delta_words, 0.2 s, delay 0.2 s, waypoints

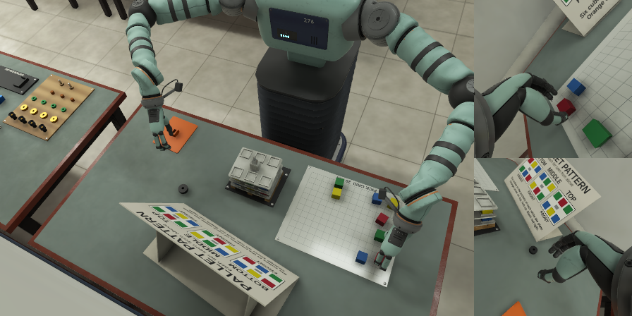R -303 859 659, 15 99 -2, -12 0 -99, 38, tips 12 13 105, 18 64 105, 3 64 105. L 285 960 312, 0 100 0, 51 0 86, 38, tips 13 -14 104, 18 -64 105, 3 -64 105. Base. Camera 1008, -9 83 56, 99 11 0

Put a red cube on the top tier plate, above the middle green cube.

R right 0 tipaway 0 open 1t500500500i501500500 L right 1 down 14 near 1 ccw 1 close 17t500489500i500511500m500510500 B500500500
